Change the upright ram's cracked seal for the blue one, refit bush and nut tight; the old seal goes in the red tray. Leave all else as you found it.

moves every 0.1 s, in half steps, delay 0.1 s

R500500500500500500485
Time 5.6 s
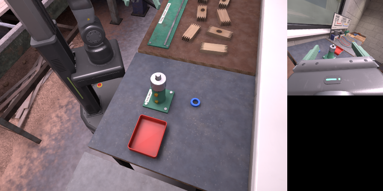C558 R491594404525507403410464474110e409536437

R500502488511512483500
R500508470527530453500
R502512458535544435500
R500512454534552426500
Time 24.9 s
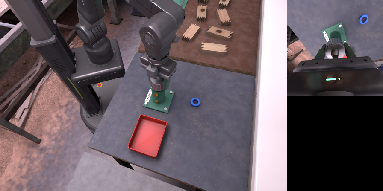C558 R501639350500600500586500449058e449542417

R500498500500392500500
R500498500500392500500
R502498499502392499500
R502498499502392499500
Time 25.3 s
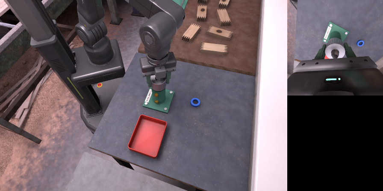C558 R501639350500600500596500527058e449542417

R502498499500390500500
R502498499499390498500
R503498501502392499500
R503498501502392499500
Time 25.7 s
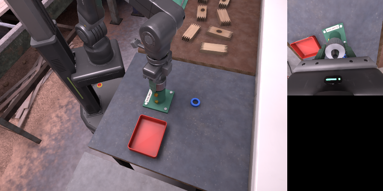C558 R500639350499600500546500589058e449542417

R503498501502392499500
R503498501502392499500
R503498501502390499500
R503498501502390499500
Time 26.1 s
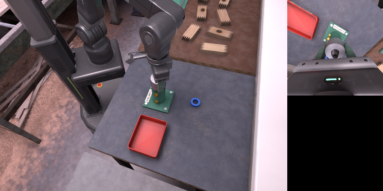C558 R500639349500600500468500595058e449542417

R503498501502392499500
R502498503500392500500
R502498503500392500500
R502498503500390500500
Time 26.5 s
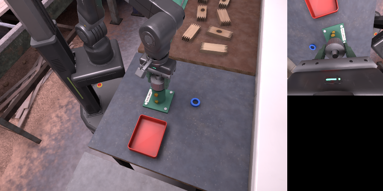C558 R501639349500600500409500542058e449542417

R501498502500390500500
R501498502500398500513
R501498502500428500500
R499498503500460500500
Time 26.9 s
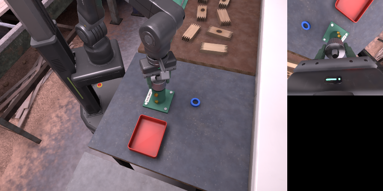C558 R501639349500600500407500464058e449542417

hold
R499500503500496500500
hold
hold
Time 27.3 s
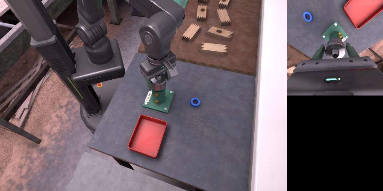C558 R501639349500600500415500448071e449542417

hold
hold
R498498501500544500500
R498498501500590500500
R499498503500606500500
